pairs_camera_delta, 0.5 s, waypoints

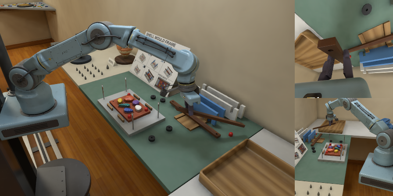R 164 46 839, 13 90 41, -20 -38 90, 23. Base. Camera 657, 0 -84 -55

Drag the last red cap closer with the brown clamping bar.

position x=+5 y=+18 z=-28 rotation rx=-0.3 ry=-10.5 rz=-2.8 grip=-23 | base forward=+0 left=+0 turn_left=+0.0
